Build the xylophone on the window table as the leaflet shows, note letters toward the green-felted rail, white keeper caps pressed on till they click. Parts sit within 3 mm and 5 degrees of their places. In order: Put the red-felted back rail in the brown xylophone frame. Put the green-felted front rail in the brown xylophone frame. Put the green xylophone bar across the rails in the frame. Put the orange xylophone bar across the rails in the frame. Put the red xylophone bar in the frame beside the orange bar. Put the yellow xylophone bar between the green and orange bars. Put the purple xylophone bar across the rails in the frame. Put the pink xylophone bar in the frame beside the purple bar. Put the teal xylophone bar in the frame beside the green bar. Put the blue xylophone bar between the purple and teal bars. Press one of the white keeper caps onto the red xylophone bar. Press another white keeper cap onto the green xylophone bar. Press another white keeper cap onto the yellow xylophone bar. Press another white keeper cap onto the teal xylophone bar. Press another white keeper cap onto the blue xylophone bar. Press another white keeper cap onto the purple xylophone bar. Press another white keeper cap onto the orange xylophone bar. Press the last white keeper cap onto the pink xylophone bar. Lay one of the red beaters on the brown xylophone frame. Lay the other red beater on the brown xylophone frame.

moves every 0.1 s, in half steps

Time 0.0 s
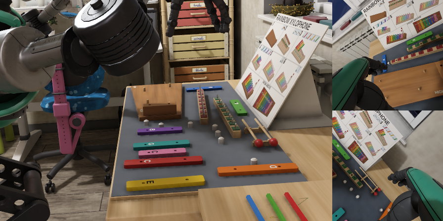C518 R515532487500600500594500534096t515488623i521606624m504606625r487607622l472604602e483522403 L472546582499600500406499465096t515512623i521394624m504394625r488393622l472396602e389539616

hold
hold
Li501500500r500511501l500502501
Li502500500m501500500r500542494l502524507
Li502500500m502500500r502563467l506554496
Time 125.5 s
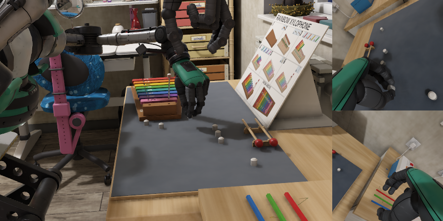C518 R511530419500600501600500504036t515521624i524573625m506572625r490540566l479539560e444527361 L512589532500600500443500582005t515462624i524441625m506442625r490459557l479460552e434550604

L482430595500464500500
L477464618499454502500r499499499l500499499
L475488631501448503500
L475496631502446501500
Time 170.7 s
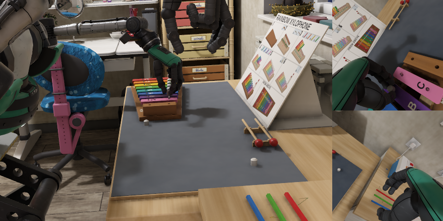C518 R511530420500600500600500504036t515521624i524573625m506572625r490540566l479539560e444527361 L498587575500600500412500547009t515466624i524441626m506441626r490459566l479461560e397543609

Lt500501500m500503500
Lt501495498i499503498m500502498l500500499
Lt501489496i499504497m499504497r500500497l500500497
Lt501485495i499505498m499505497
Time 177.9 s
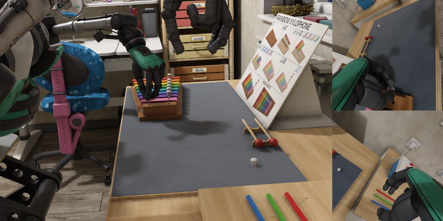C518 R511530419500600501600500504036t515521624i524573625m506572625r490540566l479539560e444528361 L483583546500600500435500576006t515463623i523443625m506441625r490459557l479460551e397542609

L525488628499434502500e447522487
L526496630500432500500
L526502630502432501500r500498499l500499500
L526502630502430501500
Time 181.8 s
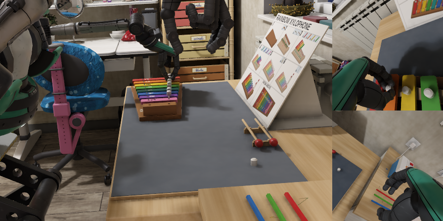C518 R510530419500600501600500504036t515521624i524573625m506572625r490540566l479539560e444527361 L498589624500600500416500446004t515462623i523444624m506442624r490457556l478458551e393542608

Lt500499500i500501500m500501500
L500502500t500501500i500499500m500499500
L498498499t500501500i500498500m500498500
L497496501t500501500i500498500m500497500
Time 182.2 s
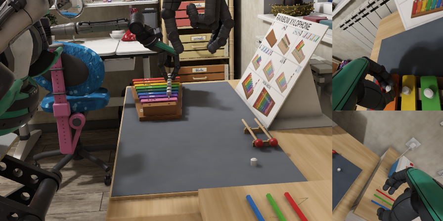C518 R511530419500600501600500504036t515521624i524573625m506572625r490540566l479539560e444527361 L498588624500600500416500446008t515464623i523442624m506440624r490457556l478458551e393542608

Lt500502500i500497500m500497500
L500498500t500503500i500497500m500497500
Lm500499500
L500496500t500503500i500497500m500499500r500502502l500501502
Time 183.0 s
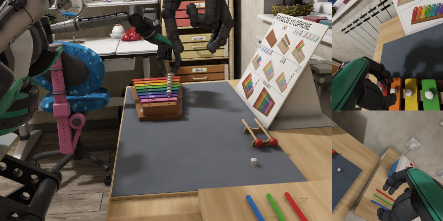C518 R511530420500600500600500504036t515521624i524573625m506572625r490540566l479539560e444527361 L499582623500600500415500448021t515471624i523435625m506435625r490460561l478460555e394542608

L534490370500548500500i500499500r500499503l501501503
L536496366500550500500t500501500r500500502
L537500365499550502500r500500502
L536500366499552502500l500500501
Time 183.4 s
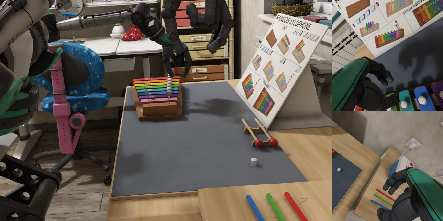C518 R511530420500600500600500504036t515521624i524573625m506572625r490540566l479539560e444527361 L507580594499600501402499482023t515473624i523434625m507434625r490460565l479461558e401540609

L535498363498552499500l500500501
L535500363498552499500
L535500363498550499500
L536500366498550499500e589480491
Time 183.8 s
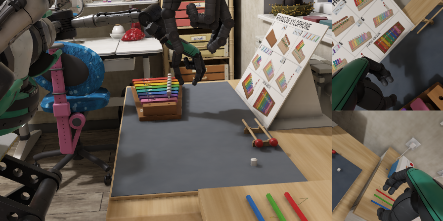C518 R511530420500600500600500504036t515521624i524573625m506572625r490540566l479539560e444527361 L513580570500600501401499514024t515473624i523434625m507434625r490460566l479461559e415537609

L536498366498550499500e593476481
L538496367500552500500e598472473
L534500365500552500500
L534498365498550499500
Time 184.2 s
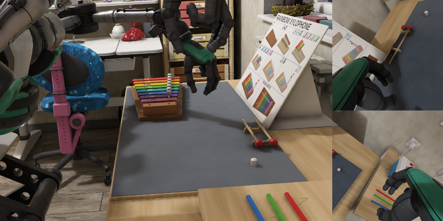C518 R511529420500600500600500504036t515521624i524573625m506572625r490540566l479539560e444527361 L521579539500600501415499553024t515473624i523434625m507434625r490460566l479461559e435532604

L534500365498550499500
L537500365498550499500e603492433
L539500366498550499500e600494422
L539498366498550499500e596502410
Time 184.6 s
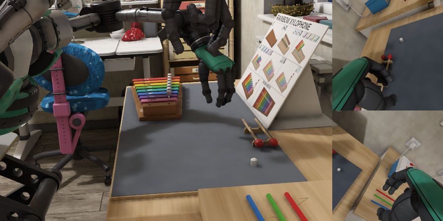C518 R511530420500600500600500504036t515521624i524573625m506572625r490540566l479539560e444527361 L529580511500600500439499579024t515473624i523434625m507434625r490460566l479461559e456531590

L536498366498552499500e592512397
L536498366498552499500e583514385
L536500366498550499500e575518372
L538506367498548499500e563522357
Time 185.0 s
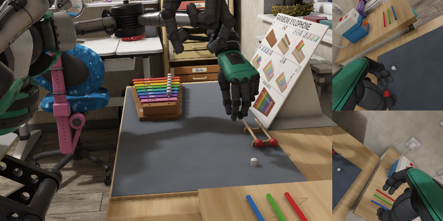C518 R511530420500600500600500504036t515521624i524573625m506572625r490540566l479539560e444527361 L536579484499600500471500596024t515473624i523434625m507434625r490460566l479461559e474533567

L532532383498544499500e545532363
L526556407499536497500
L515562448499520497500
L507548481
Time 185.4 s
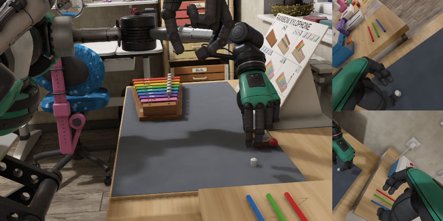C518 R511530419500600500600500504036t515521624i524573625m506572625r490540566l479539560e444527361 L541588464499600499496501600024t515473624i523434625m507434625r490460566l479461559e480540543

L503526502
L501510503
L502502501500500500500
hold
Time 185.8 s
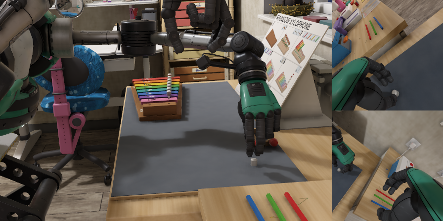C518 R511530420500600500600500504036t515521624i524573625m506572625r490540566l479539560e444527361 L541592464500600499496501600024t515473624i523434625m507434625r490460566l479461559e480542542

hold
L502514504
L506528506t500498500i500502500m500502500
L505532503t501496499
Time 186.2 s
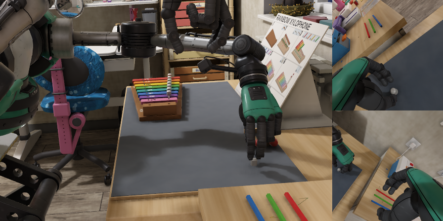C518 R511530420500600500600500504036t515521624i524573625m506572625r490540566l479539560e444527361 L542595465500600499496501600023t515472624i523434625m507434625r490460566l479461559e480544542

L502524501t500498500
L500512500t500496499i500502499m500501499
Lt500500501i500501500m500501500
Lt500498500i500501500m500502500
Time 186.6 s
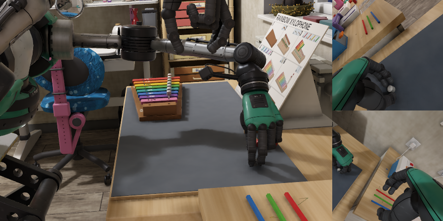C518 R511530419500600501600500504036t515521624i524573625m506572625r490540566l479539560e444527361 L543598465500600499496501600017t515469624i523437625m507436625r490460566l479461559e480545541

Lt500500501m500501501
L500500500t500496500i500504500m500504500
Lm500504500
Lt500499500i500502500m500501500
Lt500495498i500501499m500502499
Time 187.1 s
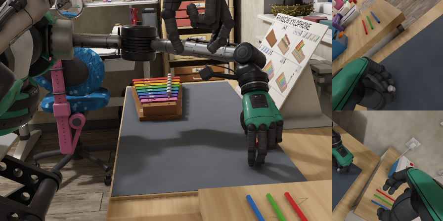C518 R511530420500600501600500504036t515521624i524573625m506572625r490540566l479539560e444527361 L543598465500600499496501600011t515466624i523440625m507440625r490460566l479461559e480545541

Lt501490497i500503499m499504498r500500497l500499498
Lt501487496i499505499m499506498l501500497
Lt501490497i499505499r500500497l501500497
Li499505498m500506498r500500497l501499498
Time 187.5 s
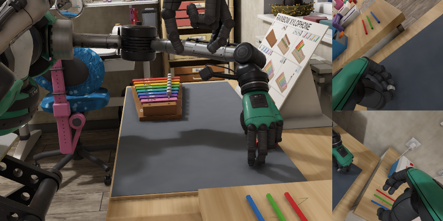C518 R511530420500600501600500504036t515521624i524573625m506572625r490540566l479539560e444527361 L543598465500600499496501600006t516462623i523441625m506441625r490460563l479461557e480545541

Lt500491497i499506498r500500497l500500498
Lt500492498i499505499r500500497l500500498
L500496500r500500497l500500498
L499476502t500490497i499505498l500499498
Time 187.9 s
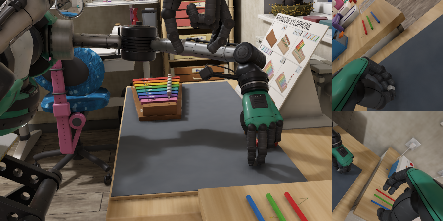C518 R511530420500600501600500504036t515521624i524573625m506572625r490540566l479539560e444527361 L543598465500600499496501600006t516463624i523442625m506442625r490460560l479460554e480545541

L497450505500498500500r500499498l500499498
L488422523501492498500e499454542
L477412547500486500500e490446575
L465430580500476500500r499499499l500499499
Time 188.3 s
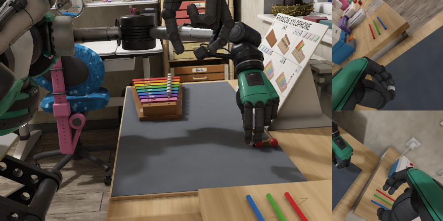C518 R511530419500600501600500504036t515521624i524573625m506572625r490540566l479539560e444527361 L540585469500600499491501600006t515463624i523442625m506442625r490459557l479459552e480538549

L454462601499470502500
L448486614501466503500
L446494617501466503500r500499499e432482625
L446498617502464501500e421482616
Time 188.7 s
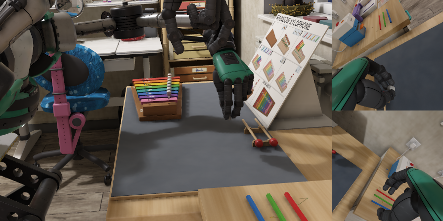C518 R511530420500600501600500504036t515521624i524573625m506572625r490540566l479539560e444527361 L531580491500600500469500595006t515463624i523442625m506442625r490458557l478458551e469533576

L446498617500464500500e414488604
L446500617501466503500e406498594
L448502619501466503500e402504582
L447500616501464503500e393502574
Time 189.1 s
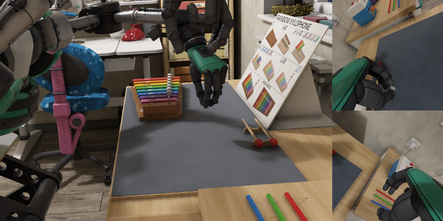C518 R511530420500600501600500504036t515521624i524573625m506572625r490540566l479539560e444527361 L521579511500600500449500586006t515463624i523442625m506442625r490457556l478458551e450532596

L447500616502464501500
L447498616502466501500
L448500619502466501500
L448500619501464503500
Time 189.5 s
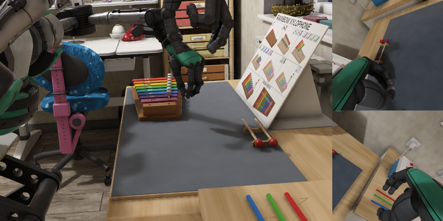C518 R511530420500600501600500504036t515521624i524573625m506572625r490540566l479539560e444527361 L509579538501600500428501569006t515463624i523442625m506442625r490457556l478458551e427535607

L448500619501464503500
L448502614502466501500
L453506603502470501500
L469518570502480501500
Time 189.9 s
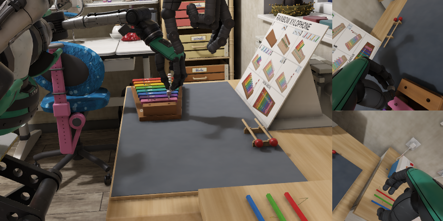C518 R511530420500600501600500504036t515521624i524573625m506572625r490540566l479539560e444527361 L499580560500600500413500550006t515463624i523442625m506442625r490457556l478458551e403539610

L487528535502490501500
L496522509
L499510502
hold
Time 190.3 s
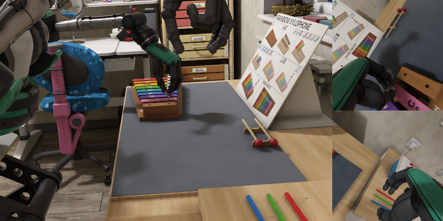C518 R511530420500600501600500504036t515521624i524573625m506572625r490540566l479539560e444527361 L497584564500600501411500546006t515463624i523442625m506442625r490457556l478458551e399539609

hold
hold
L502500501499500502500
L503502502
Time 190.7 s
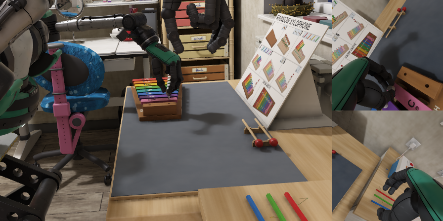C518 R511530420500600500600500504036t515521624i524573625m506572625r490540566l479539560e444527361 L497584565500600500411499546006t515463624i523442625m506442625r490457556l478458551e400539609

L503506502497502501500
L500508500
L500510500
L500510500
